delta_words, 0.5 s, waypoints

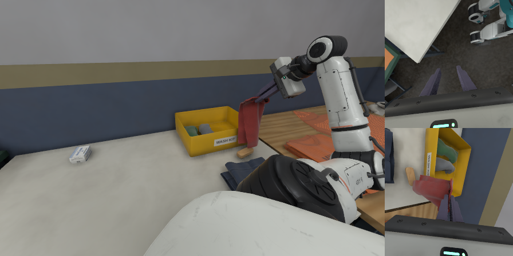R 277 180 592, -25 70 68, -24 -72 65, 7. L -398 241 -258, -10 98 15, 91 15 -40, 51. Base. Head -66 29. Camera 462, 0 48 88, 100 0 0

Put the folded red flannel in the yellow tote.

R left 44 down 42 away 129 tipnear 13 tipright 4 close 1 B500500500
